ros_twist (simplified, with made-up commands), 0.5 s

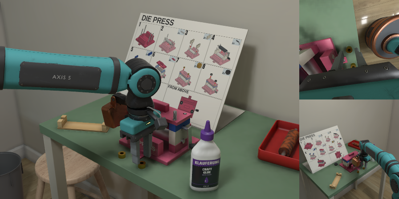R 476 -382 36, 0 0 -100, -97 26 0, 34. Camera -274 -767 578, 82 40 -41, 43 -90 -1

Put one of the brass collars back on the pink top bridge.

twist: {linear: {x: -0.001, y: 0.001, z: -0.038}, angular: {x: 0.00, y: 0.00, z: 0.00}}
gripper: {position: 0.034}
